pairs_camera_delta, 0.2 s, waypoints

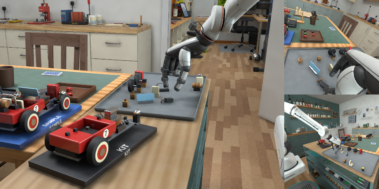R 111 -39 1172, -23 97 9, -61 -22 76, 22, tips 21 36 177, 21 96 178, 9 62 106, -14 57 93, -30 56 85. Base. Camera 1137, 1 -95 -30

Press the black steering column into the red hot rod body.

position x=-1 y=+1 z=-1 rotation rx=+2.4 ry=+1.5 rz=-3.1 grip=+1 thumb thumb_x=+0 thumb_y=+0 thumb_z=+0 index index_x=+0 index_y=+0 index_z=+0 middle middle_x=+0 middle_y=+0 middle_z=+0 ring ring_x=+0 ring_y=+0 ring_z=+0 little little_x=+0 little_y=+0 little_z=+0 | base forward=+0 left=+0 turn_left=+0.0
